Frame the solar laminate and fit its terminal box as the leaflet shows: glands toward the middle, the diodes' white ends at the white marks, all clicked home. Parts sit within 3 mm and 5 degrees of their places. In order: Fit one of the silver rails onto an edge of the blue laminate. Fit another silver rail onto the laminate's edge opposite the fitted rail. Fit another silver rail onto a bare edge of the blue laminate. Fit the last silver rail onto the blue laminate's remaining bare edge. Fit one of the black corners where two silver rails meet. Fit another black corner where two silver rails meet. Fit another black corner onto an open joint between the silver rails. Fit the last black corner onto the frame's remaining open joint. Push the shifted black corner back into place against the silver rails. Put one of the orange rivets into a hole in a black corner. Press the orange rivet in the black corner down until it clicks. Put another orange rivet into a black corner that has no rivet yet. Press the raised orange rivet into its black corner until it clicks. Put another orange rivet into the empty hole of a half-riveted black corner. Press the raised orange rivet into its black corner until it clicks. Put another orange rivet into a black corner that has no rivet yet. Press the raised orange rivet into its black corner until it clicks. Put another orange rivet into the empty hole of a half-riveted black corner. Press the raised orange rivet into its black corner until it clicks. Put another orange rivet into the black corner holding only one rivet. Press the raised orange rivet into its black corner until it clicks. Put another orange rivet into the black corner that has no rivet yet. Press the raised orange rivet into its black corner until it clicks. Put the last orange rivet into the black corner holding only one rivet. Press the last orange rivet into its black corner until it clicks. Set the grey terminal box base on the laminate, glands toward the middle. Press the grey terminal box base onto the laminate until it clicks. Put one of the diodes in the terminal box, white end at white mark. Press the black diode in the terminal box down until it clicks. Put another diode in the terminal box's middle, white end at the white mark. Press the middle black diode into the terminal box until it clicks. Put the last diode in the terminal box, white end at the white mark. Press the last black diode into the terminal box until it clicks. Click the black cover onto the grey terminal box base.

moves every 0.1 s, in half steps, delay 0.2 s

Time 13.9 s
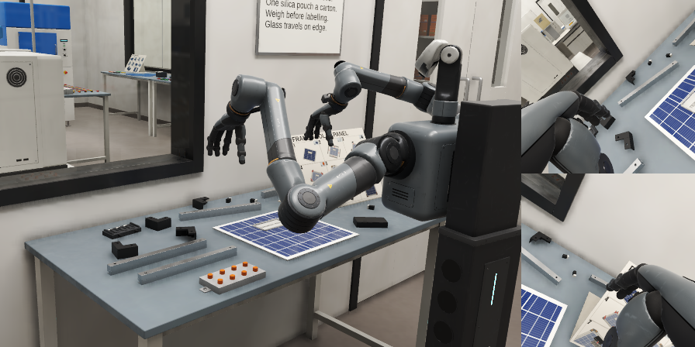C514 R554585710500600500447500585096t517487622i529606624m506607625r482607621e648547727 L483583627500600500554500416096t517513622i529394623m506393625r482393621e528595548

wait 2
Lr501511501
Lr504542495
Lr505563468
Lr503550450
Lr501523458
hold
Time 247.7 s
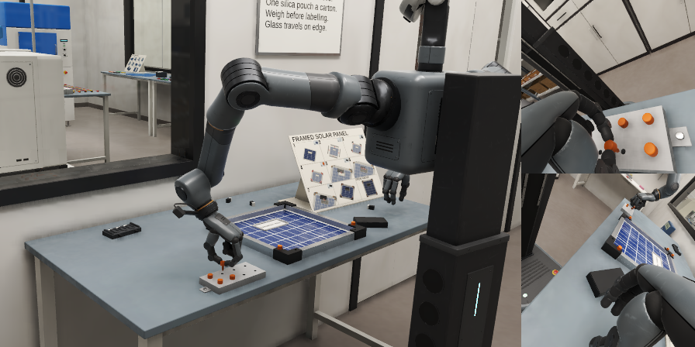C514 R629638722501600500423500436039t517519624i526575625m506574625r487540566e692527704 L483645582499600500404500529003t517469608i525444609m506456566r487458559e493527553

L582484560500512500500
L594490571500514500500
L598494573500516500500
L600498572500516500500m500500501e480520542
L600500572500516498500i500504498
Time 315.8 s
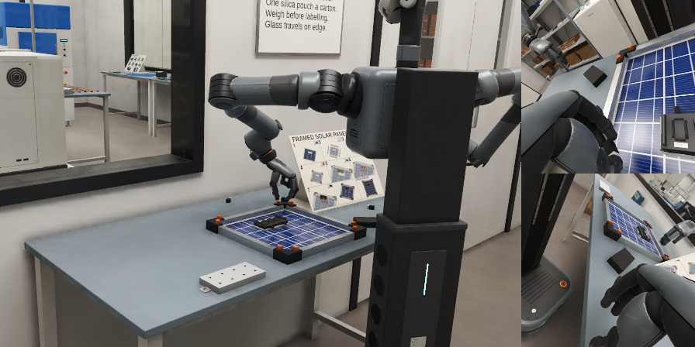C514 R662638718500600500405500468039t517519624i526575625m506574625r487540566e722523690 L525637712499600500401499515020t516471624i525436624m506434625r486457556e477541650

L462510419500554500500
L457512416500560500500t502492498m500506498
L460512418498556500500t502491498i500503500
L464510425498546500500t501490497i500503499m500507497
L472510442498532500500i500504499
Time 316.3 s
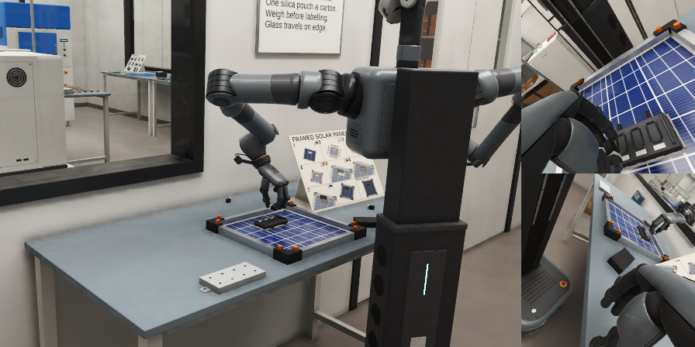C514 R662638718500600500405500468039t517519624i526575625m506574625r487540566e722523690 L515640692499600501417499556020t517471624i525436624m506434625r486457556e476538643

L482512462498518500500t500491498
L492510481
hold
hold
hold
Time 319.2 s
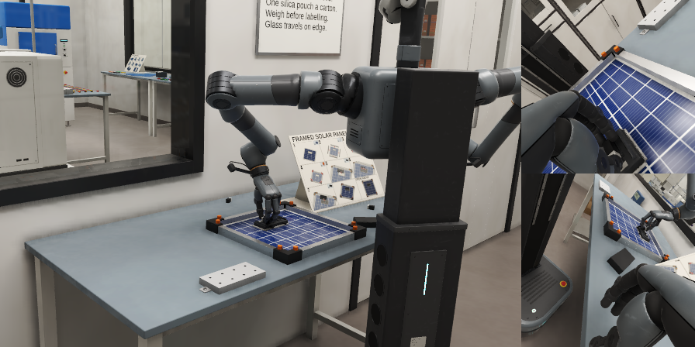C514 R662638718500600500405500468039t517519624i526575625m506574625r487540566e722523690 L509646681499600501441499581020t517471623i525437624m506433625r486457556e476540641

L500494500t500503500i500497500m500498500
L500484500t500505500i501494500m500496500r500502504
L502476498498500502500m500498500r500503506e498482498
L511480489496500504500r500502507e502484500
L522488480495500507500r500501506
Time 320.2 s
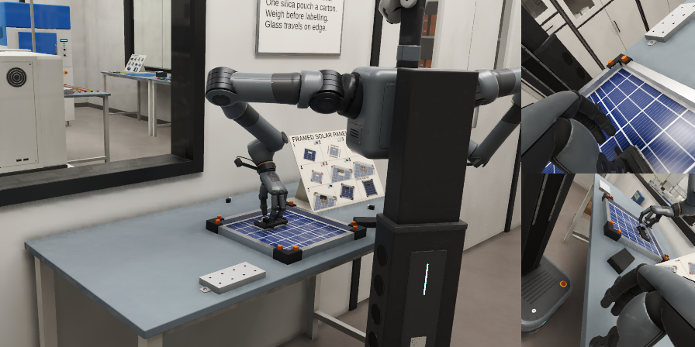C514 R662638718500600500405500468039t517519624i526575625m506574625r487540566e722523690 L513642677494600496441499581033t516477623i526429624m506428625r487460566e476537641

L500530502
L500530500t499503501
hold
Lt497505502
hold
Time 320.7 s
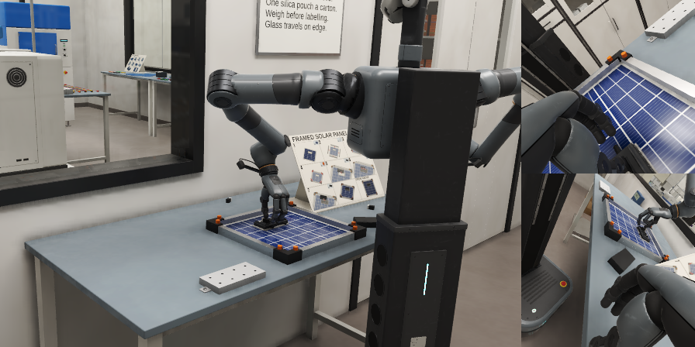C514 R662638717500600500405500468039t517519624i526575625m506574625r487540566e722523690 L514644677492600497441497581030t519475622i526429624m506428625r487460567e476539642

L500524496t497511503i500496501m500496500
L499504494t496517503i501491501m500492500
L497484494t496519502
L494476501t497517500
L500476502t500502499
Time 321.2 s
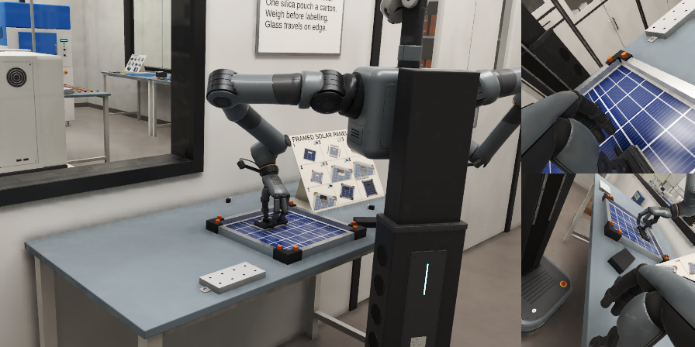C514 R662638718500600500405500468039t517519624i526575625m506574625r487540566e722523690 L514644676492600497441498581038t517479624i526425625m506424625r487460567e476538641

L517484510t502495499
L530490521500498500500t502493500
L548496537500496500500t501495500
L563500550500494500500
L581502562502492498500e512540563
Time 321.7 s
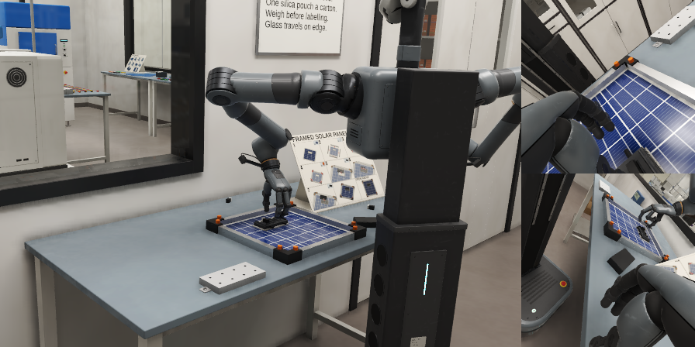C514 R662638718500600500405500468039t517519624i526575625m506574625r487540566e722523690 L517639678494600496441499580052t516488624i527420625m506420625r487460567e476537642

L593502569502490498500
L599502570502488498500
L602504572502486498500
L598506573504486498500
L598506575504486498500e546538574
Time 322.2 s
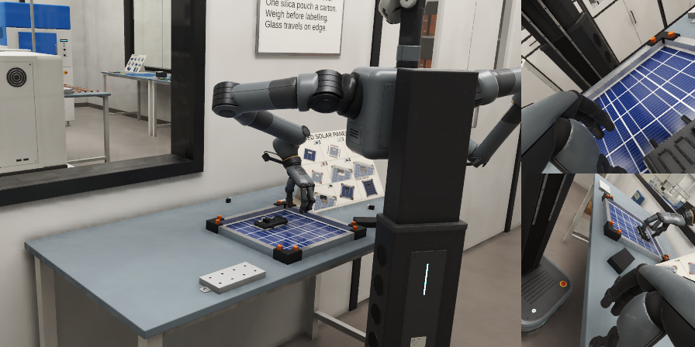C514 R662638718500600500405500468039t517519624i526575625m506574625r487540566e722523690 L539639695495600496434500575050t517486624i527420625m506420625r487460567e480549659

L598506575504486498500
L600508574504486498500
L600508572504486498500
L598506573504486498500
L598506575504486498500e576522561
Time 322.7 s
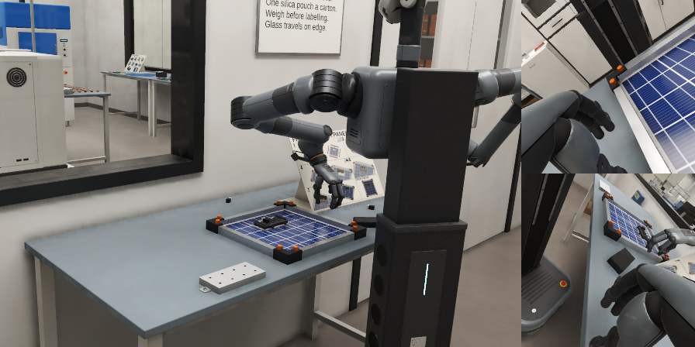C514 R662638718500600500405500468039t517519624i526575625m506574625r487540566e722523690 L566641715496600497425499566049t517486624i527420625m506420625r487460567e493561679

L598506575504486498500e582516558
L596506573504488498500e588516552
L596506573504490498500e593512545
L585508564504490498500
L570510553504492500500
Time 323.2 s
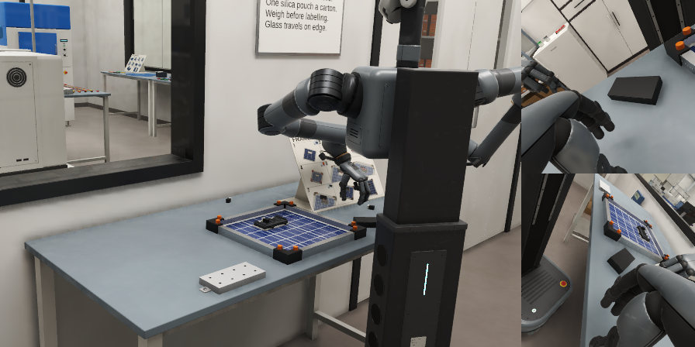C514 R662638718500600500405500468039t517519624i526575625m506574625r487540566e722523690 L593643735498600498417499556049t517486624i527420625m506420625r487460567e515567695

L546512538504496500500
L528514523
L511510513
R498500500 L500504504
hold
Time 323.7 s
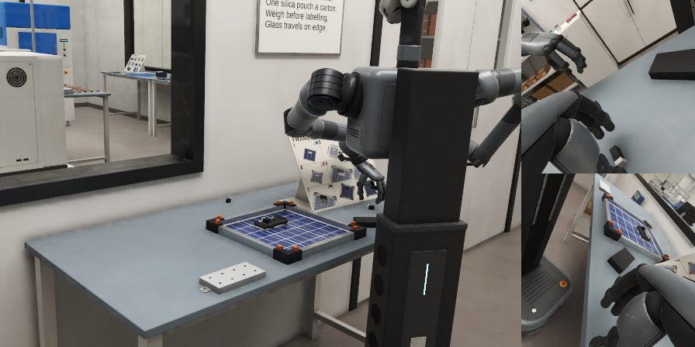C514 R662638718500600500405500468039t517519624i526575625m506574625r487540566e722523690 L610646747499600500415499552049t517486624i527420625m506420625r487460567e535569701

hold
L502506500500490500500t500498500i500503500m500503500
L504512500500484498500t500496500i500505500m500505500
L502520498500486498500t500496500i499506500m500505500
L498524500t500495500i499506500m500505500
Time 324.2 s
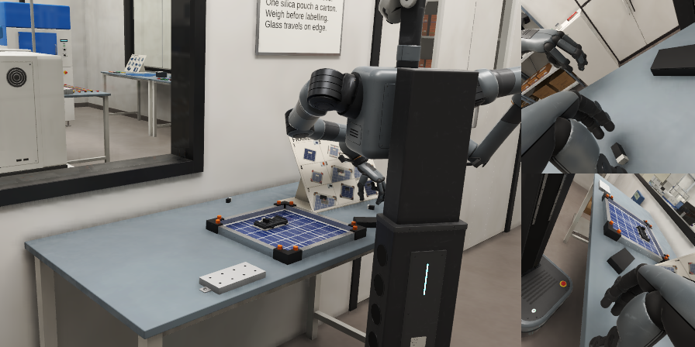C514 R662638718500600500405500468039t517519624i526575625m506574625r487540566e722523690 L610647748499600500413499549049t517486624i526421625m506421625r487460567e535570701

L500520500t500495500i499507500m500505500
L500512500t500495500i499507500m500505500
L500506500t500495500i499507500m500505500
L500502500t500494500i499507500m500505500
Lt500494500i499507500m500506500
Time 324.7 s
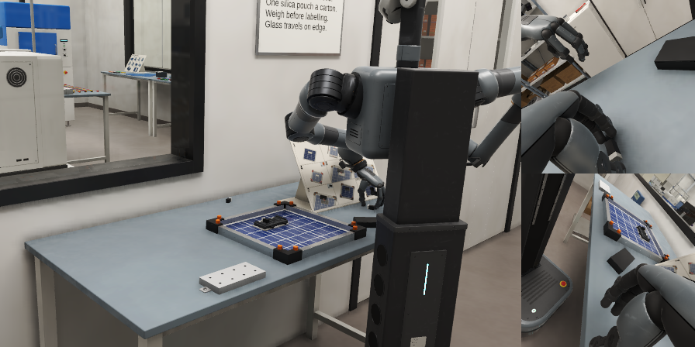C514 R662638718500600500405500468039t517519624i526575625m506574625r487540566e722523690 L610652748500600500410500544032t517479624i525431625m506429625r487460567e536572700

Lt500494499i499508499m500506499
Lt500500499i500502499m500506500
Lt501494498i500504498m500501499
Lt501488497i500505498m500502498r500500498
Lt501485497i499506499m500503498r500500497
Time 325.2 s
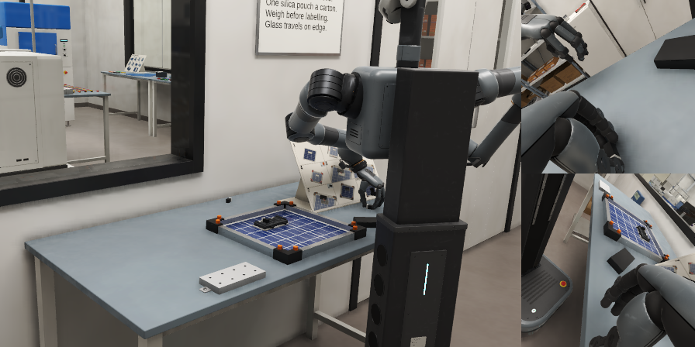C514 R662638718500600500405500468039t517519624i526575625m506574625r487540566e722523690 L610652748500600500410500544021t516475624i525439625m506436625r487460567e536572700

Lm500506497r500500497
Lt500491498m500508497r500500497
L500498498i500502499m500509497r500500497
L498484496r500500497
L491468493e472482505
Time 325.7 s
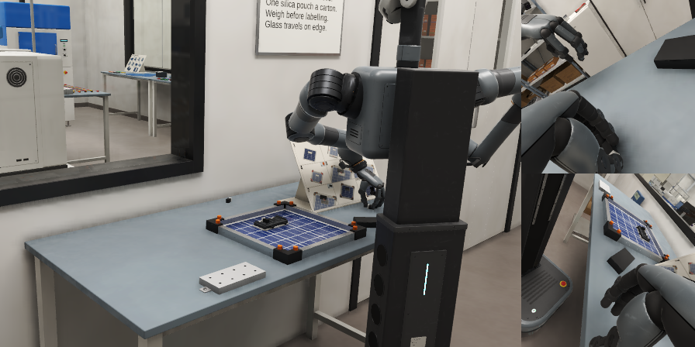C514 R662638718500600500405500468039t517519624i526575625m506574625r487540566e722523690 L610652748500600500410500544016t518470623i524443624m506434625r487460563e536572700

L472458483500502500500t499491498i500501500r500500497
L451456471500504500500
L427464453500506500500
L408474441500508500500r500499498
L397484434498510500500e402482449
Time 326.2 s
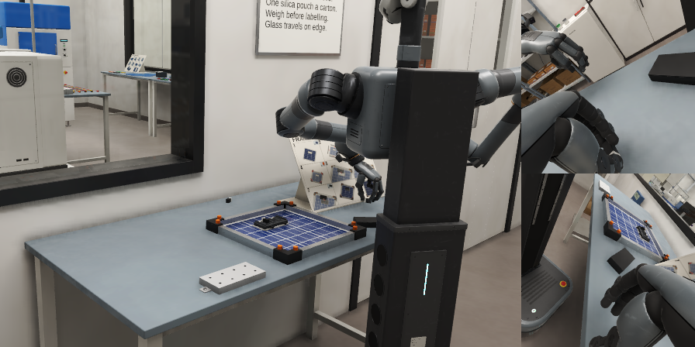C514 R662638718500600500405500468039t517519624i526575625m506574625r487540566e722523690 L605644744500600501411499545016t517470623i524443624m506434625r487460559e525569699

L395492432498512500500e408476445
L395496430498514500500r500498499e416474440
L397498432498514500500e425474435
L395500432498514500500e431472431
L395502432498514500500e439468430
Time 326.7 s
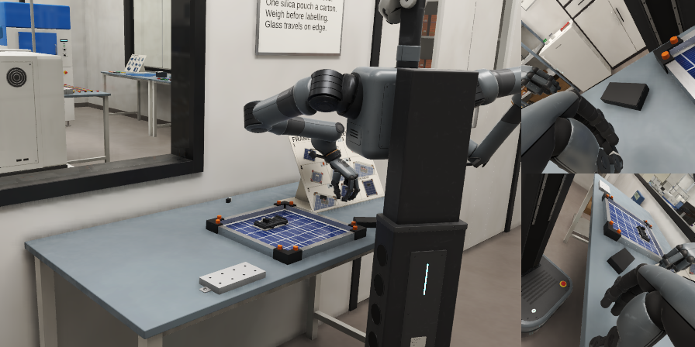C514 R662638718500600500405500468039t517519624i526575625m506574625r487540566e722523690 L578639727500600501415499553016t517470623i524443624m506434625r487458557e499563685

L395502430498514500500
L395500432498512502500
L397502432498512502500
L397502434500512500500
L397502434500512500500
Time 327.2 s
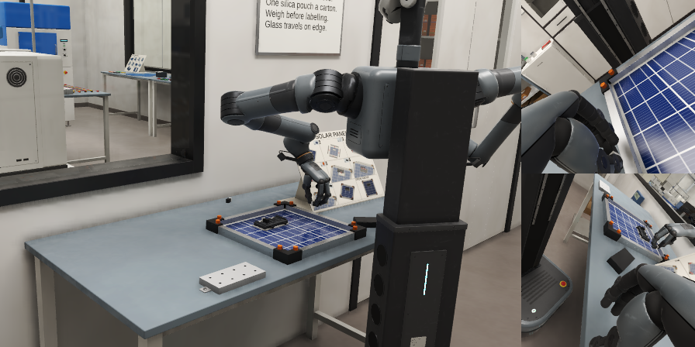C514 R662638718500600500405500468039t517519624i526575625m506574625r487540566e722523690 L550639708500600501423499563016t517470623i524443624m506434625r486457556e483554665

L397500436498510500500t499493498i500499500e480448438
L410504443498508500500t499492498i500500499
L427508453498506502500t499491497m500509496
R502500500 L450514467498504502500t499493498
L470516481t499494499i500499501m500507497
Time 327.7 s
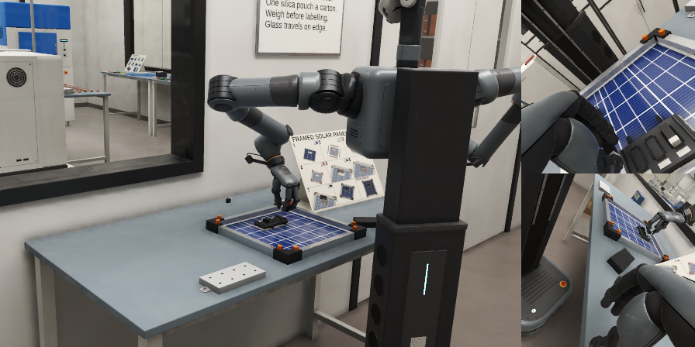C514 R662638718500600500405500468039t517519624i526575625m506574625r487540566e722523690 L523639691500600501429500571016t517471623i524443624m506434625r486457556e476541646

L485512489r500500501
hold
Lt499493498
hold
hold
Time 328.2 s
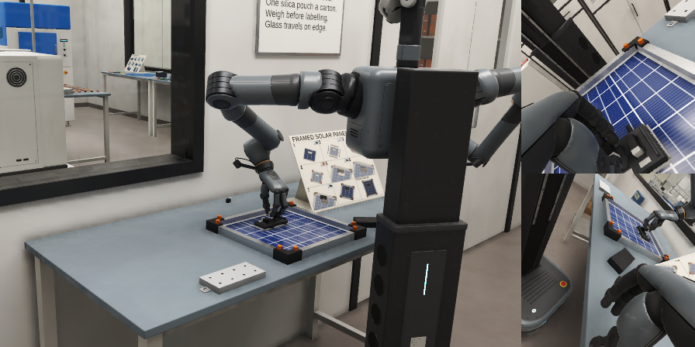C514 R662638718500600500405500468039t517519624i526575625m506574625r487540566e722523690 L515642685500600500430500572017t516472624i524442624m506434624r486457557e476540642

hold
L500500500500506500500
L498500502500512500500
L496502502500516500500
L496504502500518500500
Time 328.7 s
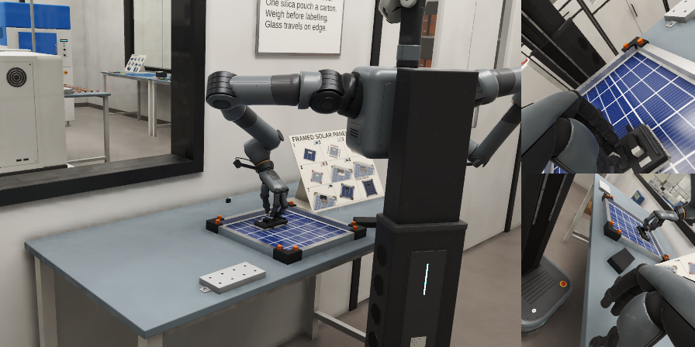C514 R662638718500600500405500468039t517519624i526575625m506574625r487540566e722523690 L515642686499600500432500573017t516471623i524442625m506434624r486457557e476540642

L496504500500514500500
L498506500
L500508498
L500510498
L500510500
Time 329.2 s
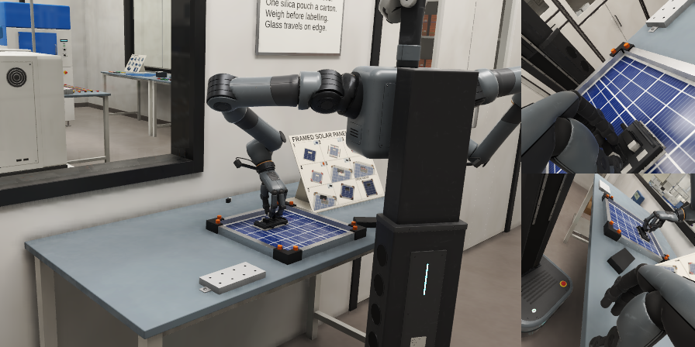C514 R662638718500600500405500468039t517519624i526575625m506574625r487540566e722523690 L514643686500600500441500581017t516471623i524442625m506434624r486457557e476542644

L500508500
L500506500
hold
hold
L500500500
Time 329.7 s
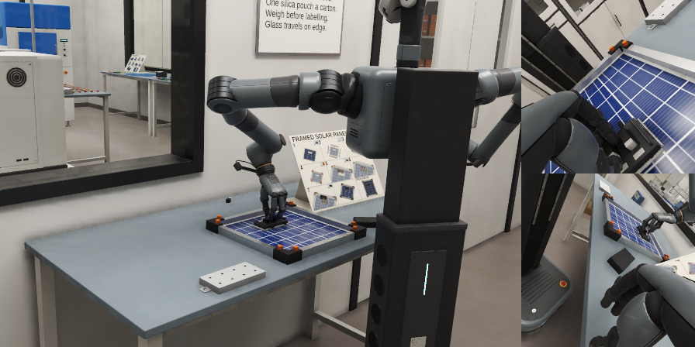C514 R662638718500600500405500468039t517519624i526575625m506574625r487540566e722523690 L514646686500600500441500581017t516471623i524442625m506434624r486457557e476543645

hold
Lt500497499m500504499
L500502500t500501500m500501500
Li500499500m500499500
L500500500t500501500i500498500m500498500
L500498500t500502500i500497500m500498500
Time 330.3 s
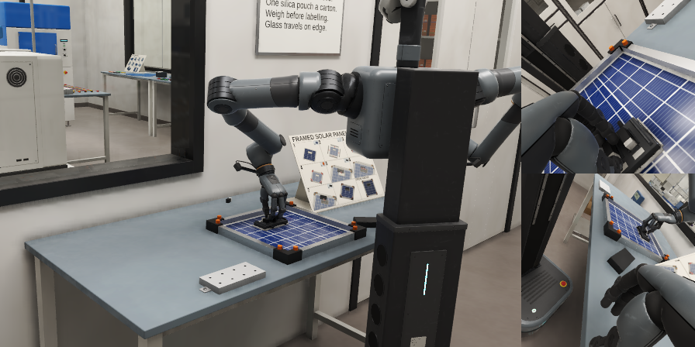C514 R662638718500600500405500468039t517519624i526575625m506574625r487540566e722523690 L514646686500600500441500581018t516472623i524442625m506434625r486457557e476543645

L500496500t500503500i500496500m500497500
L500490500t500506500i501489500m500494500r500501503
L500480500t501504500i501489500m500497500r500501505
L505478493498500502500t501502500r500501505
L517482484497500506500r500501505
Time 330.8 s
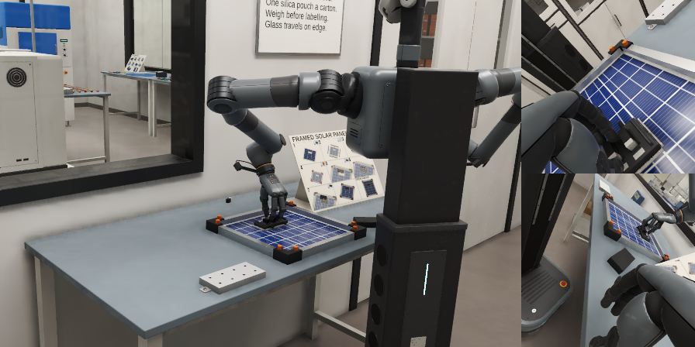C514 R662638718500600500405500468039t517519624i526575625m506574625r487540566e722523690 L514645686500600500441500580027t516476624i525436624m506429625r486457558e476543645

L524492480495500507500r500501504
L524498480493500507500r500501504
L519506484494500505500
L509514493
L504520498
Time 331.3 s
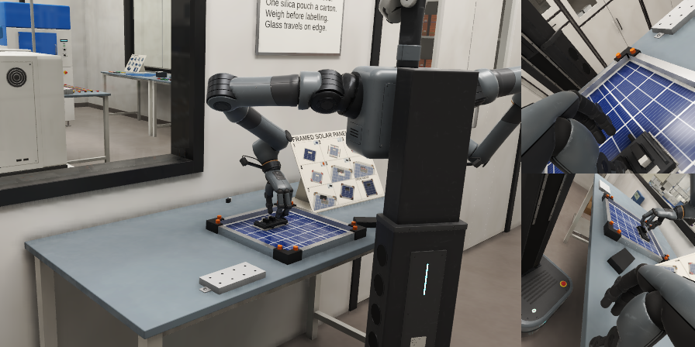C514 R662638718500600500405500468039t517519624i526575625m506574625r487540566e722523690 L518642682495600496441500581034t517478624i526428624m506428625r487459565e476542644

L500524502
L500524500
L500524498
L498522498t498501501
Lt497502501
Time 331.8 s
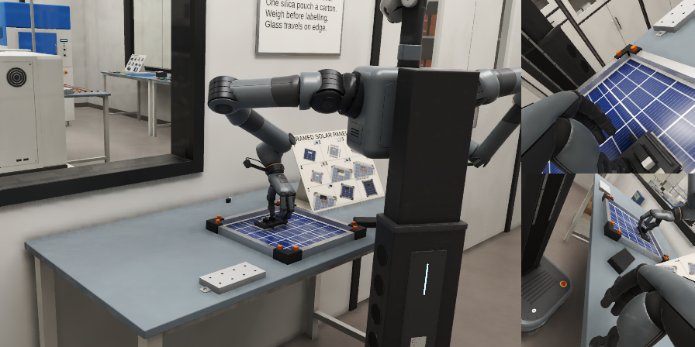C514 R662638718500600500405500468039t517519624i526575625m506574625r487540566e722523690 L520644682493600497441498581033t518477623i526428624m506428625r487460567e476544645

hold
L498510496t497511501i501494500m500494500
L497490494t496514501i501492500m500492500
L498478496t497514501
L498474498t499506500
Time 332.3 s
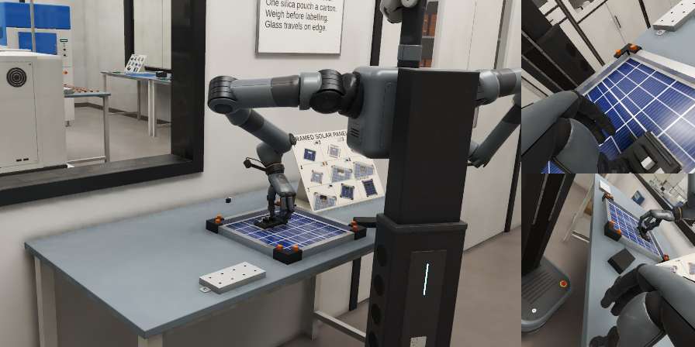C514 R662638718500600500405500468039t517519624i526575625m506574625r487540566e722523690 L520644681493600497441498580035t518477623i526427624m506427625r487460567e476543644

L497480506498498500500t501499500
L490488521498492500500t502496500
L478496538500480500500
L465498552500468498500e501496512
L458500562502456498500e501494512
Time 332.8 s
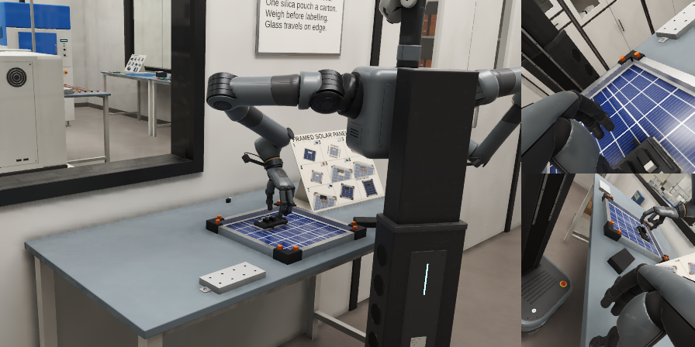C514 R662638718500600500405500468039t517519624i526575625m506574625r487540566e722523690 L519639683494600495439500579051t516488624i527420624m506420625r487460567e476541644

R498500500 L457500569502444500500
L457502569502438500500
L457504569504436498500
L458506566504436500500
L458506564504436500500
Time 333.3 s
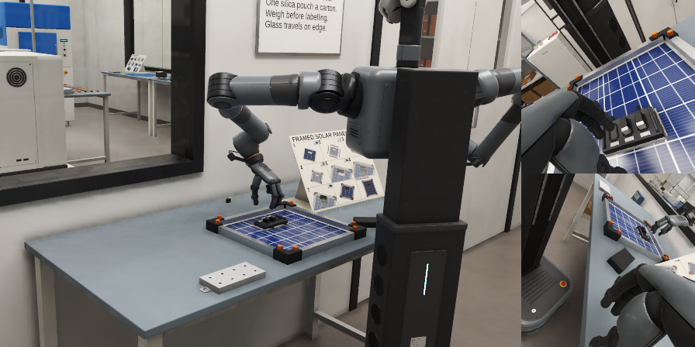C514 R662638718500600500405500468039t517519624i526575625m506574625r487540566e722523690 L508639699497600494411500545050t517486624i527420624m506420625r487460567e476541646

L460508562504434500500
L462508560502434500500
L462508560502436502500e500502504
L462508562504436502500e501500506
L460508564504434502500
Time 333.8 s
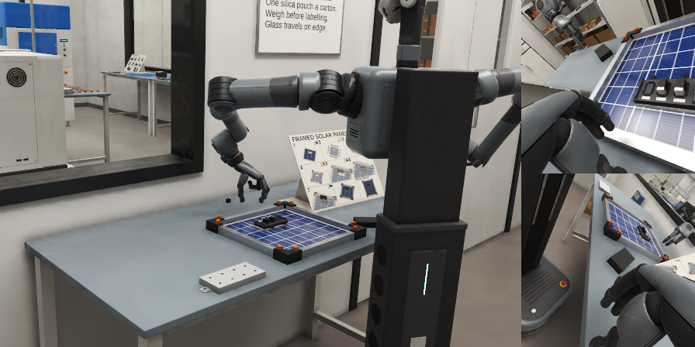C514 R662638718500600500405500468039t517519624i526575625m506574625r487540566e722523690 L497641717501600496401500486050t517486624i527420624m506420625r487460567e476543647

L460508564502434502500
L458506566502436502500
L459504570504438504500
L459504570504444504500
L462506564502452502500e508500535
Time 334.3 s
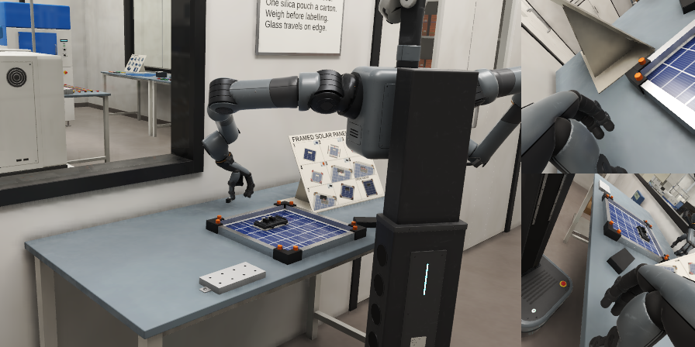C514 R662638718500600500405500468039t517519624i526575625m506574625r487540566e722523690 L486643734501600498427500432050t517486624i527420624m506420625r487460567e477545649

L469510551500464502500
L478514538500478504500
L488512519500490502500
L495506509
hold
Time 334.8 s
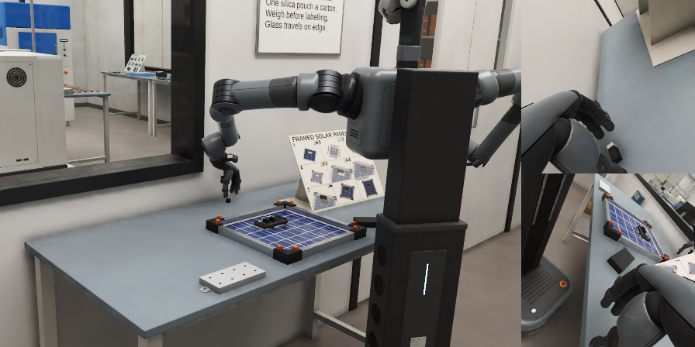C514 R662638718500600500405500468039t517519624i526575625m506574625r487540566e722523690 L476645749500600499459499409050t517486624i527420624m506420625r487460567e479546657

hold
L502500498
L502504502502498502500t500495500i500505501m500505500
L503510510502496502500
L503516512i500505500m500505500
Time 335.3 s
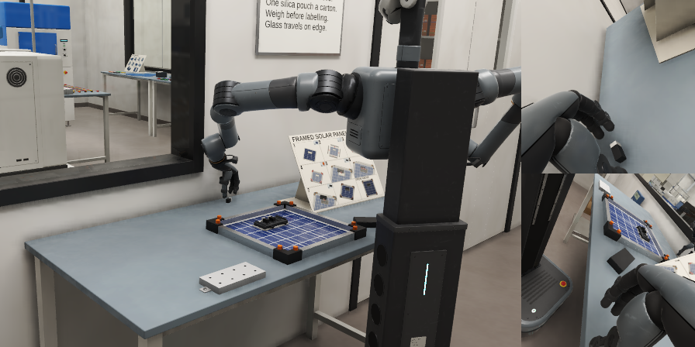C514 R662638718500600500405500468039t517519624i526575625m506574625r487540566e722523690 L476646751500600500460499408050t517486624i527420624m506420625r487460567e479547658

L501522506500498500500t500495500i499507500m500505500
L500524502i499507500m500505500
L500518500t500495500i499506500m500506500
L498508500t500495500i499507500m500506500
L500504500t500495500i499507500m500506500
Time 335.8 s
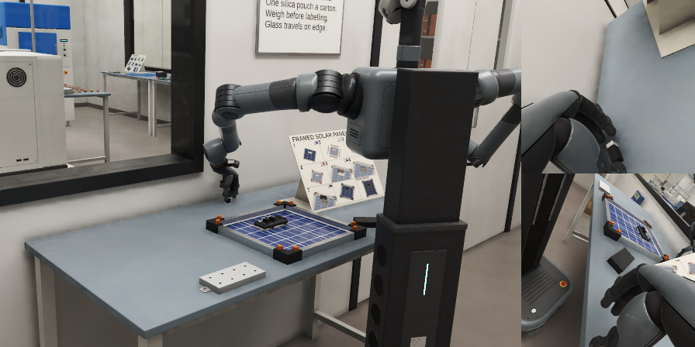C514 R662638718500600500405500468039t517519624i526575625m506574625r487540566e722523690 L476650752499600500462500407034t517479624i526430625m506428625r487460567e481550660

Lt500495500i499507500m500506500
Lt500499499i499508499m500506499
Lt500496499i500503499m500501499
Lt501491497i500503498m500502498r500500498
Lt501486497i500504498m500503498r500500497
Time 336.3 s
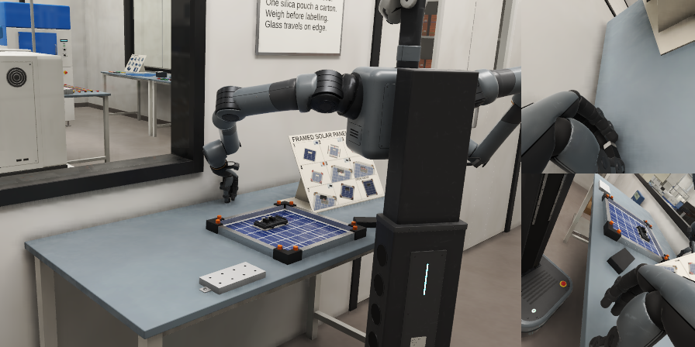C514 R662638718500600500405500468039t517519624i526575625m506574625r487540566e722523690 L476652752499600500462500407022t517475624i525439626m506436625r487460567e481551661

hold
Lt500491498m500506498r500500497
Lm500508497r500500497
Lr500500497
L500490500500498500500
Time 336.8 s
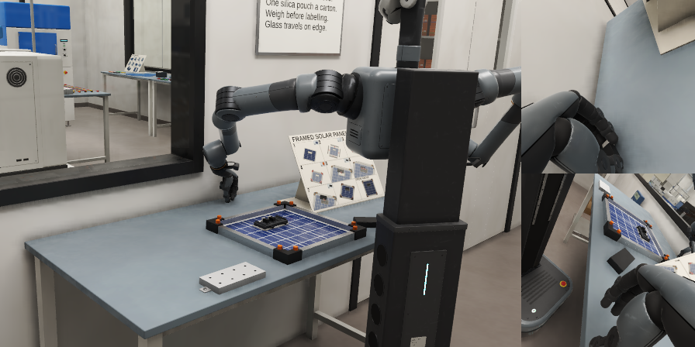C514 R662638718500600500405500468039t517519624i526575625m506574625r487540566e722523690 L476652752499600500462500407017t517471623i525441624m506434625r487459563e481551661

L502474498r500500497
L509458489500494502500
L516444476500486502500
L521450468500480500500i500501500r500499498
L524468463500480498500
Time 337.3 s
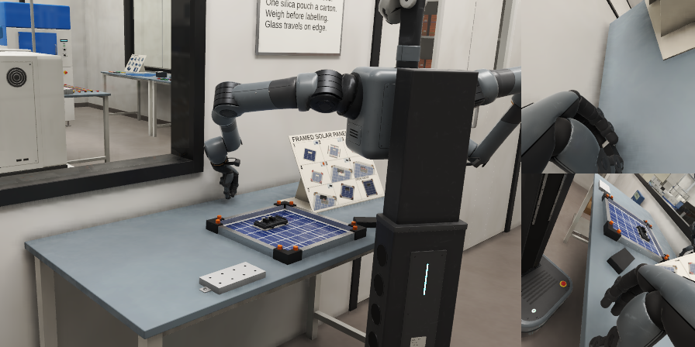C514 R661638718500600500405500468039t517519624i526575625m506574625r487540566e722523690 L477647752498600500464500407017t517472623i525442624m506435624r487459559e479546659

L529484465500484498500
R500500500 L529488467500484498500t499492498r500499499
L527490465500484498500
L530488457500478498500
L543488443500470500500
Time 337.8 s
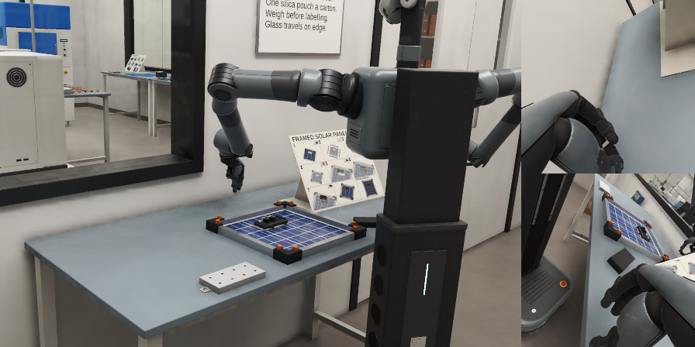C514 R662638718500600500405500468039t517519624i526575625m506574625r487540566e722523690 L483638743498600500480500402017t517471623i525441624m506435624r487458557e476535649

L550490433502464500500
L557492424502456500500
L562496415500450500500
L565500411500448500500
L567504409502450498500
